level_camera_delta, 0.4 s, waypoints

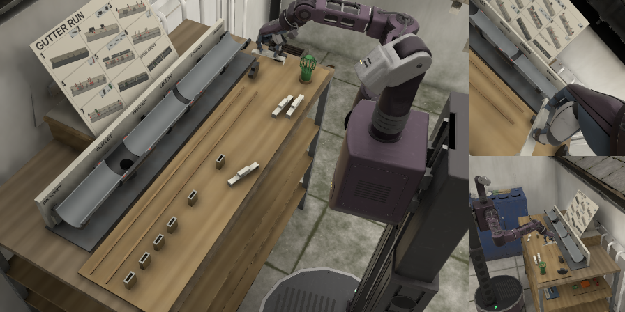R 121 934 1245, 0 100 0, -91 0 41, 23, tips 13 14 104, 13 61 105, 5 38 53, -8 35 47, -18 35 43. Base. Camera 1116, 1 75 66, 100 -2 0

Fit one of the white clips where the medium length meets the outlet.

R386500407500504501485t502519496i502481495m500500500r500499500l500500500 B500500500
